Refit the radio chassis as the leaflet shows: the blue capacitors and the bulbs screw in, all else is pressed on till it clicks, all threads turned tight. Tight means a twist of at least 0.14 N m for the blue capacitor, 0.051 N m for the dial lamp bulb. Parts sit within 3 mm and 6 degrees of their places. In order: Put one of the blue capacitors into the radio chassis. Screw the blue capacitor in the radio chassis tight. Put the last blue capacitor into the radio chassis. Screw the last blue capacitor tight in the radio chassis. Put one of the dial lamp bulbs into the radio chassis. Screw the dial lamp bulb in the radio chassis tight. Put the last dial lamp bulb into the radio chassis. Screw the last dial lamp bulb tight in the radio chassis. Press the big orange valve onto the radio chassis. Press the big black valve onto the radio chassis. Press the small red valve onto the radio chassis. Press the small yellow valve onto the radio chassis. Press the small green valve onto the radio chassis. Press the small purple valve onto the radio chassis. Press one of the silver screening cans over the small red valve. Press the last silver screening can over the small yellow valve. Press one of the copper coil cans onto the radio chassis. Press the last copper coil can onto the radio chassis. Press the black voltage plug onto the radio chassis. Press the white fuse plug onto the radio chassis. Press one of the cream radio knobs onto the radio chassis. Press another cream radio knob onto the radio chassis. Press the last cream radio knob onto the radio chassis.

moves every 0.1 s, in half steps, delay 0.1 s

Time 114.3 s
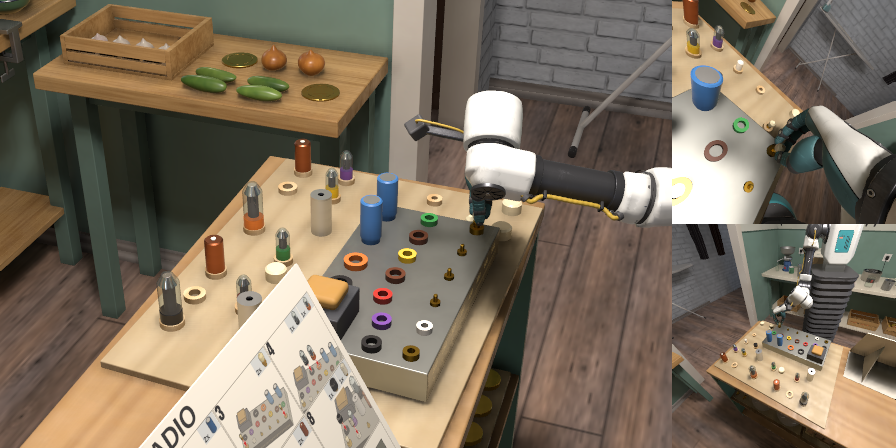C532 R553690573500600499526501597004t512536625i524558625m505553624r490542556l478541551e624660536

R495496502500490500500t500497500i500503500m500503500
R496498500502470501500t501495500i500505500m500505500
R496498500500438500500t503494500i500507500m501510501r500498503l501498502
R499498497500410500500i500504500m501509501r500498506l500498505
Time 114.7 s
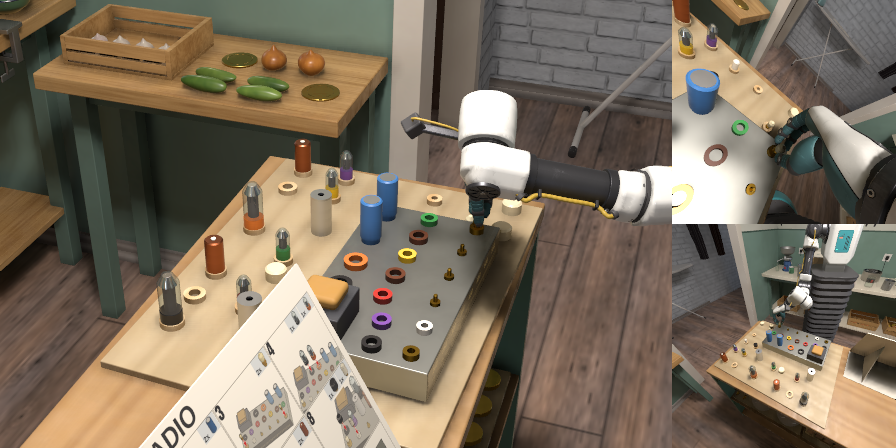C532 R553690574500600499519501598013t512531625i524561625m505558624r490542556l478541551e627661537

R502496496500394500500t502498500i500501500m501507501r500498506l500498505
R504496497502390501500t501501499m500502500r500500503
R504494497502388501500t501501500m500499500r500500502
R501496498500388500500r500500502l501500502
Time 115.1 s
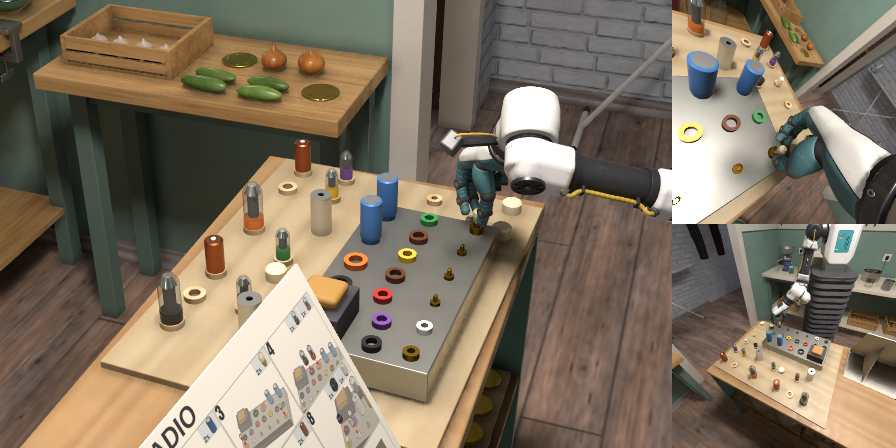C532 R553690574501600499460501592021t514529625i524564625m506565625r490540562l478539556e639663542

R499496497500388500500
R499498497499390502500r500500502
R502498496499388502500r500500502l500500502
R502498496498390499500r500500502
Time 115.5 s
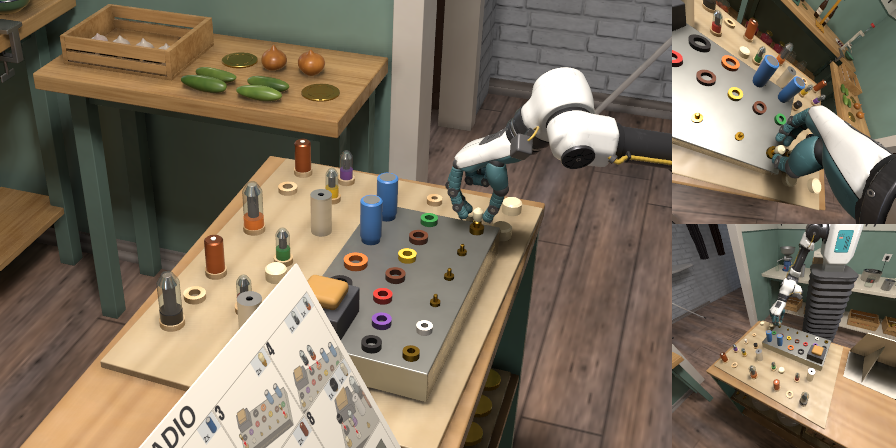C532 R553690574501600501408500540019t515529625i524564625m506564625r490540564l479539558e654657564

R501496498498394499500
R499496497498402499500
R498496499497406501500
R498496499497408501500
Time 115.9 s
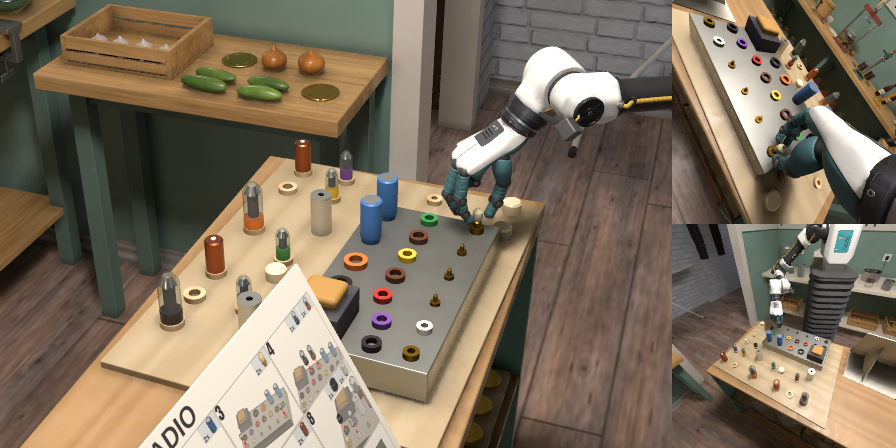C532 R553691573501600501407501464019t515529625i524564625m506564625r490540566l479539560e653638590

R497496501497406501500
R498496499500404500500
R499496497500400500500
R499496497498396499500
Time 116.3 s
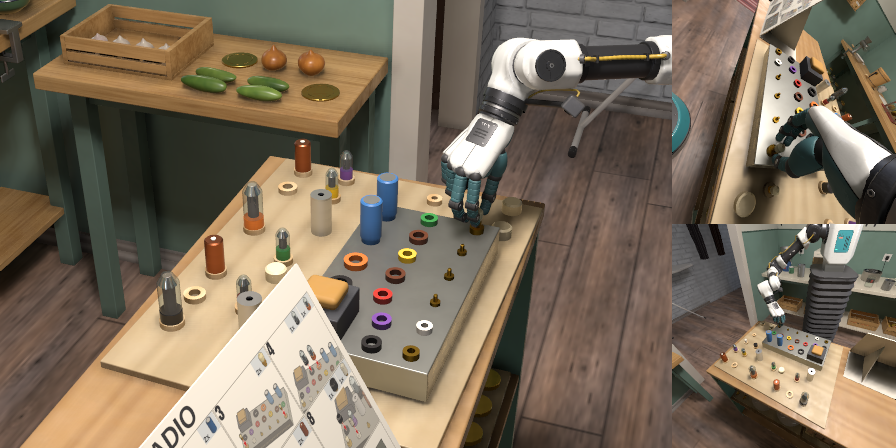C532 R553691574500600501439501421019t515529625i524564625m506564625r490540566l479539560e645636592

R499496497499394497500t500506500i500495500m500495500
R500496496499412497500
R500496496499438497500t500506500i500495500m500495500
R504496497499466497500t500506500i500496500m500495500
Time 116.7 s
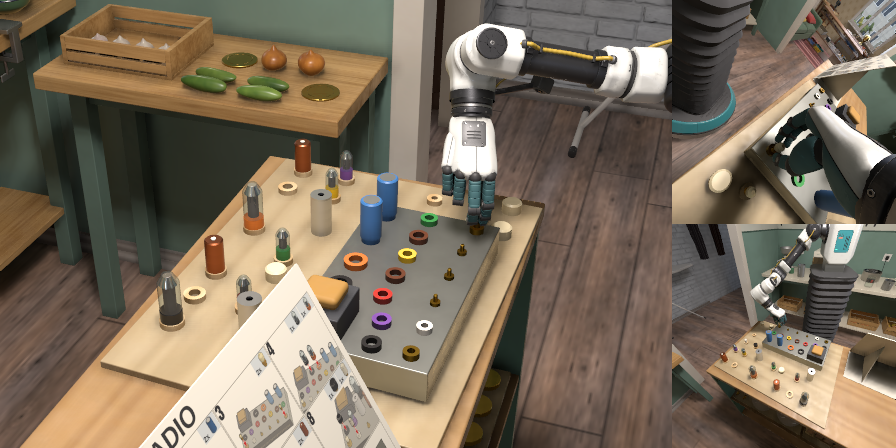C532 R553691573499600500505500400011t515534625i524560626m506560625r490540566l479539560e624642580

Rt500501499i499500500m500495500
Rm500495500
Rt500503499i499498499m500499500
Rt501510498i500494499m500498499r500500499l500500499
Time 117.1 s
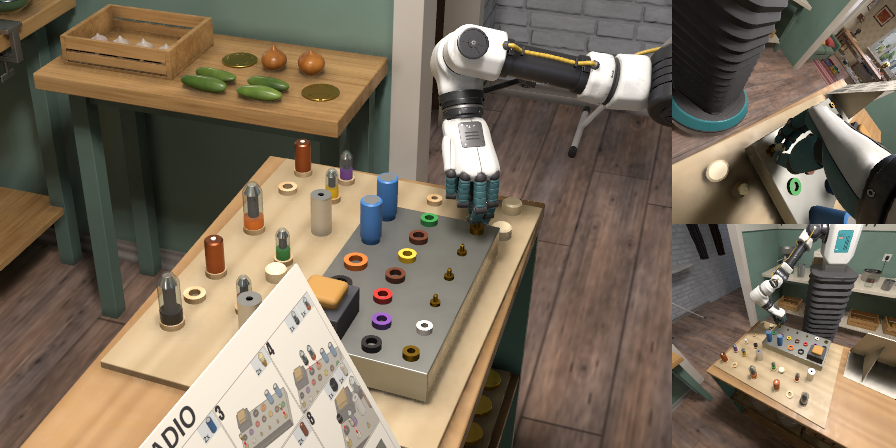C532 R553691573500600500515500401009t515534625i524560626m506556626r490540566l479539560e622642578

Rt501515496i499492498m500496497r500500497l501500497
hold
Rr500500497l501501497
Rt502513496r500500497l501501497
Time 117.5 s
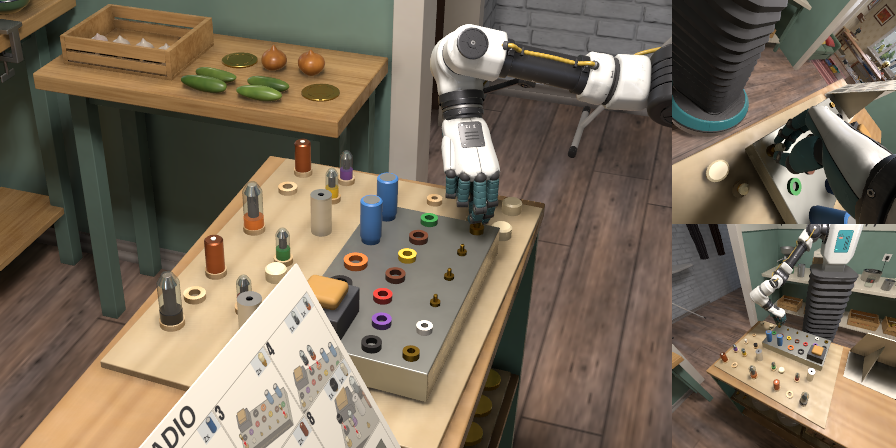C532 R553691573500600500515500401006t514536625i524558626m506555625r490540563l479539557e622642578

hold
Rr500500497l500500498
hold
Rr500501497l500500498
hold
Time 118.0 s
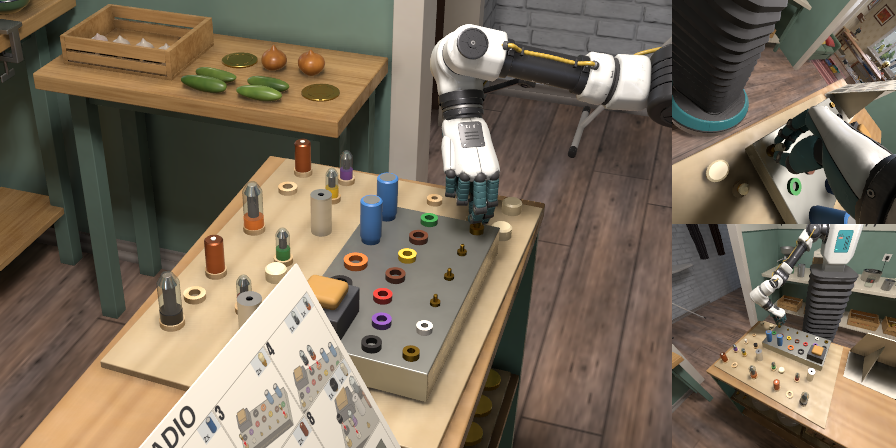C532 R553691573500600500515500401006t514535625i524558626m506555625r490540559l479540553e622642578

hold
R504496497502514501500t503513496r500501498l500501499
R503496499502534501500
R503498499500566500500
R503498499500592500500t503514496i499492497r499501499l500501499
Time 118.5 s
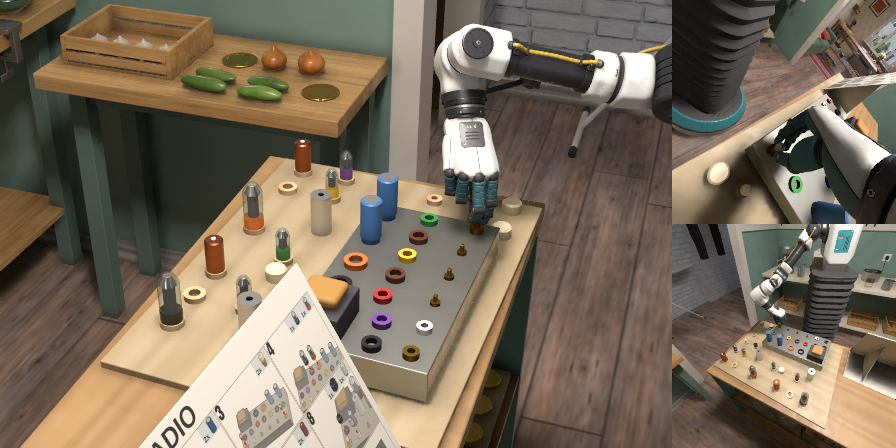C532 R553691573500600501506501400006t514536625i524558626m506555625r490541557l479541552e625642580

R504496497499604502500t503516495m499495498
R504496497499602502500t503517495i498491497r499501499
R502498496499598502500
R500498496499596502500t504516495i498490497r500501500
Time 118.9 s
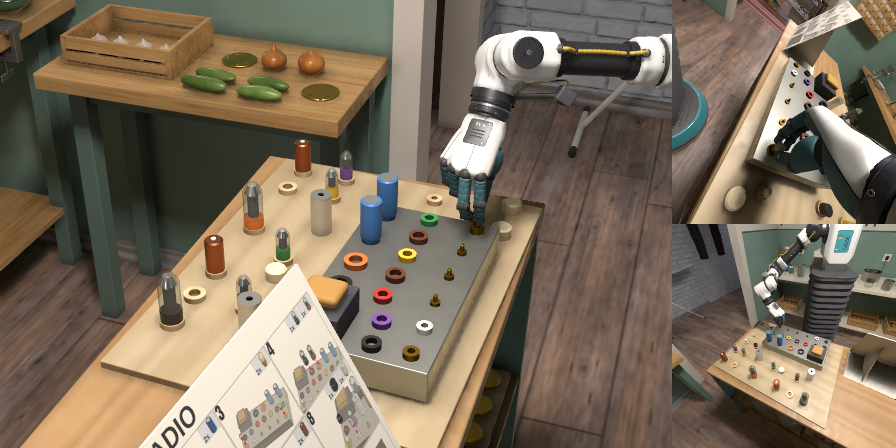C532 R553691574501600501445501416005t514537625i524558626m506555625r490542556l478542551e643636591

R500498496501594503500i498490496
R500498496500592500500
R498498495500594500500
R498498495500600500500
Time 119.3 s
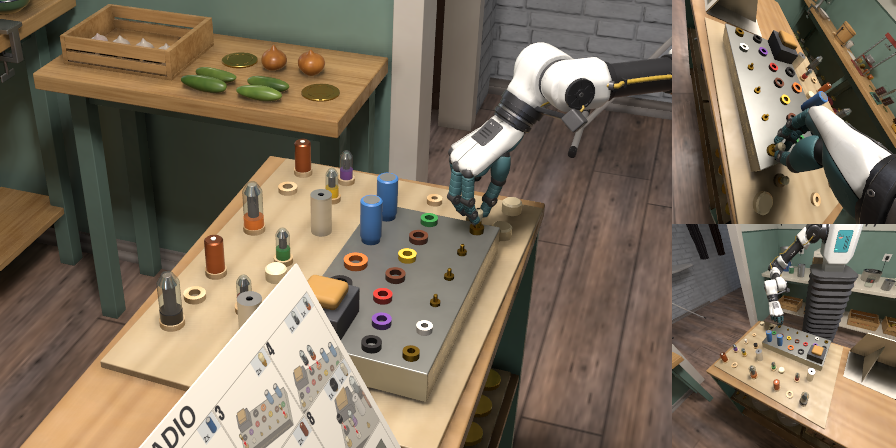C532 R553691574501600500404501471004t513537625i525558626m506554625r490543556l478542551e656641587

R498496495502606501500t506516494
R497496496502610501500
R495496497503612499500
R495496497503614499500
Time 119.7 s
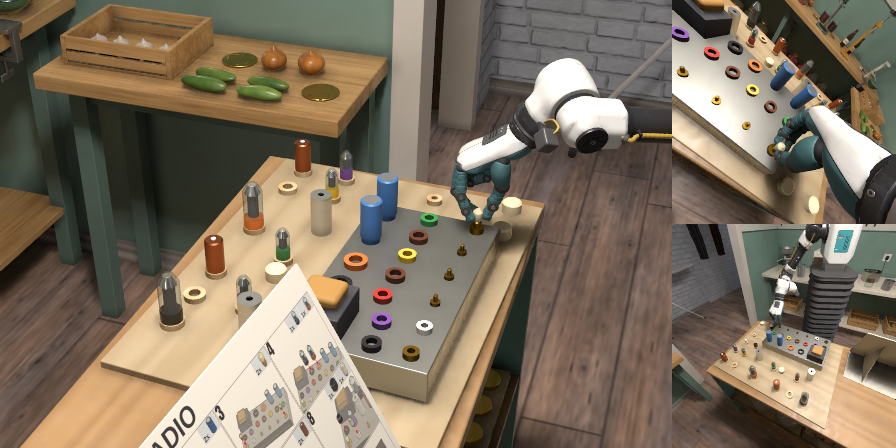C532 R554691574501600499405501532004t514537625i525558626m506554624r490543556l478542551e656654569

R495496497503614499500
R495496497503612499500
R495496497503612499500
R496496500501610498500
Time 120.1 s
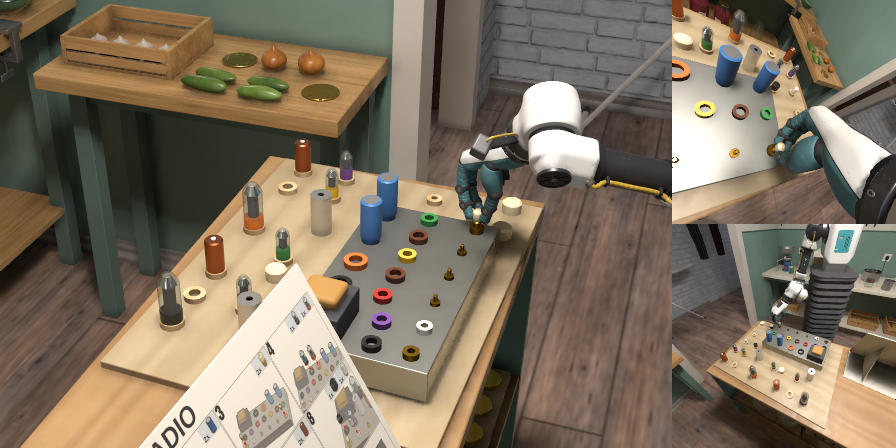C532 R554691573500600499460501592004t514536625i524558625m506553624r490543556l478542551e638663541

R496496500501608498500
R496494500503586499500
R496494500503558499500t505513496i498493497m500499499
R497496501502530501500t502504499i499497499m500499500
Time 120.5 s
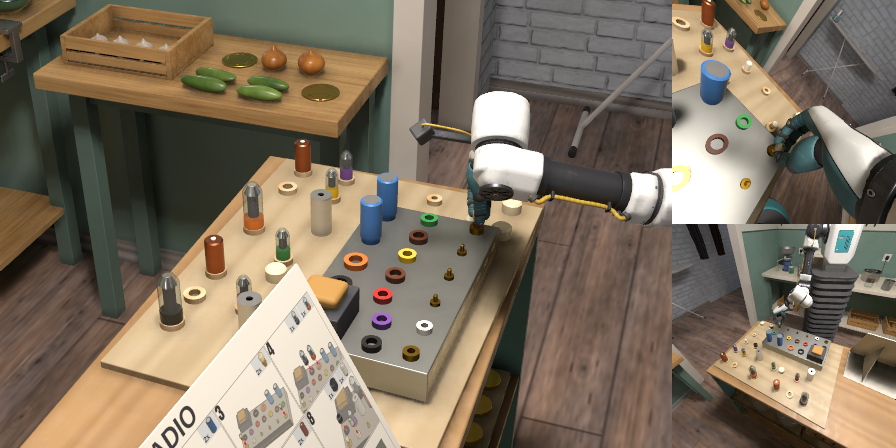C532 R554691573500600499523501597004t514536625i524557625m505553624r490543556l478542551e624661536

R496496503500510500500t500499500i500501500m500501500
R497496501500488500500t500497500i500503500m500503500
R497496501500468500500t501495500i500506500m500505500
R498498499500436500500t502495499i500506500m500510500r500498503l500499504
